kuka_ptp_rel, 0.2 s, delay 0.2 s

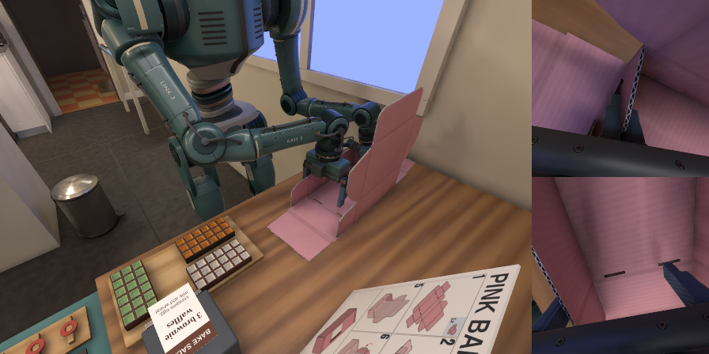R joints 42 -2 -72 76 37 -93 -23, 380 73 41, 2 -2 -100, 100 3 2, 110. L joints -1 9 0 102 3 -81 17, 433 292 18, 35 10 -93, 27 -96 0, 3. Torso joints 483. Base. Camera 695 -396 514, -62 51 -60, 65 76 -3

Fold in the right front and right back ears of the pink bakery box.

R: PTP_REL {A1 -0.18, A2 3.48, A3 1.49, A4 1.82, A5 0.11, A6 3.56, A7 -2.03}
R: GRIP(96.8)
L: PTP_REL {A1 0.03, A2 0.01, A3 0.01, A4 -0.08, A5 0.03, A6 0.04, A7 -0.02}
L: GRIP(4.5)
